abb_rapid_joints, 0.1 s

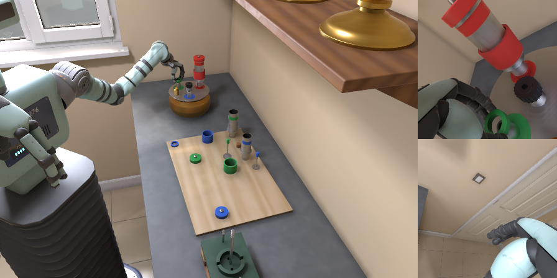R joints 124 67 -70 69 135 -121 73, 496 -261 632, 0 0 -100, 100 0 0, 81, tips 13 -10 103, 18 89 104, 3 90 105. L joints -10 44 74 82 51 -101 41, 97 807 164, 0 0 -100, -21 -98 0, 28, tips 13 -18 104, 20 -59 105, 6 -59 105. Torso joints 353. Base. Camera 841 -446 920, -33 71 -62, 91 42 0
T_ROB_R: MoveAbsJ [123.7,66.9,-70.4,69.3,134.8,-120.9,72.5], vmax, fine, tool0;
T_ROB_R: g_MoveTo 80.6;
T_ROB_R: Set_thumb [12.6,-10.3,103.3];
T_ROB_R: Set_index [17.8,89.0,104.3];
T_ROB_R: Set_middle [3.4,89.6,105.3];
T_ROB_L: MoveAbsJ [-10.4,44.3,73.8,81.9,50.8,-100.6,40.7], vmax, fine, tool0;
T_ROB_L: g_MoveTo 28.2;
T_ROB_L: Set_thumb [12.9,-17.8,104.4];
T_ROB_L: Set_index [19.8,-58.7,105.2];
T_ROB_L: Set_middle [5.6,-58.6,104.8];
Set_torso [353.1];
Set_base [0.0,0.0,0.0];

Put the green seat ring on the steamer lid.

T_ROB_L: MoveAbsJ [-10.5,44.2,73.7,81.8,50.7,-100.3,40.6], vmax, fine, tool0;
T_ROB_L: g_MoveTo 13.2;
T_ROB_L: Set_thumb [13.6,-28.3,102.5];
T_ROB_L: Set_index [19.1,-53.0,104.1];
T_ROB_L: Set_middle [5.5,-53.1,103.0];
Set_base [0.0,-0.1,0.0];
